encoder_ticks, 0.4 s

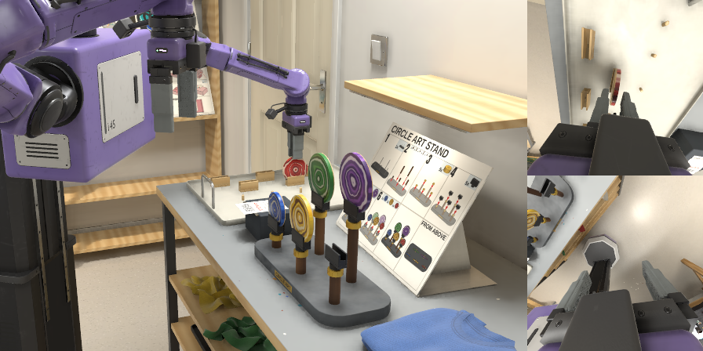R joints 155 70 60 128 79 129 -170, 335 -255 429, 0 0 -100, 0 -100 0, 94. L joints 80 92 76 64 -55 -81 28, 341 721 103, 0 0 -100, 58 -82 0, 24. Torso joints 815. Base. Camera 707 -1243 665, -22 93 -30, 97 23 0
3807,2843,2734,3501,2946,3519,110,94,2954,3097,2909,2775,1420,1131,2362,24,815,0,0,2048

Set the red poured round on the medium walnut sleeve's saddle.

3807,2844,2734,3501,2946,3520,110,94,2936,3075,2880,2753,1433,1181,2332,24,815,0,0,2048
